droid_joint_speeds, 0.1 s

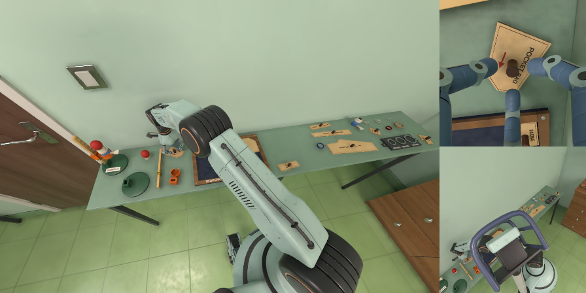R joints -34 60 57 -4 58 75, 537 372 39, 0 0 -100, 77 -63 0, 36, tips 0 -26 145, 22 13 145, -22 13 145. Torso joints 292. Base. Camera 43 198 713, 57 -10 -82, -17 -98 0

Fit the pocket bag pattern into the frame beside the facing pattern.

[0.00, 0.06, -0.03, 0.00, -0.04, 0.01, 0.75, 0.000, 0.000, 0.000, -0.010, 0.001, -0.009, 0.000, 0.000, 0.000, 0.000, 0.000, 0.000, 0.00]
